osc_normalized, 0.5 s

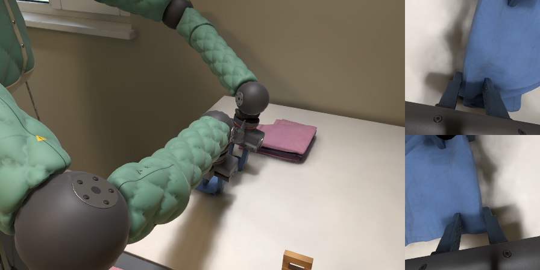R 627 42 19, -2 32 -95, 88 -44 -17, 34. L 683 151 17, -19 1 -98, -88 44 17, 34. Base. Camera 665 -806 622, -7 88 -47, 100 8 0

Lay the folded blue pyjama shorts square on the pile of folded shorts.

[-0.039, 0.019, -0.005, -0.001, 0.009, 0.000, 0.78, -0.042, 0.021, -0.003, 0.001, -0.005, 0.000, 0.77, 0.000, 0.000, 0.000]
